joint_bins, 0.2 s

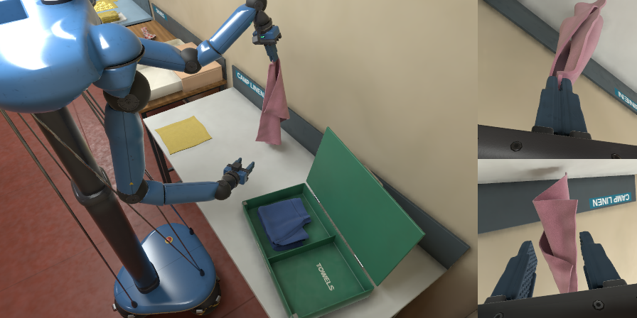R joints 16 -20 93 86 -44 -99, 465 -163 170, 83 49 -25, -51 86 -1, 50. L joints -21 61 70 2 -113 44, 704 -31 535, 29 -14 -95, -34 91 -24, 3. Torso joints 843. Base. Camera -39 -937 1111, 37 61 -70, 83 -55 -4

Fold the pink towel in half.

123 128 122 145 134 114 137 128 128 133 128 128 139 1 128 128 128 128
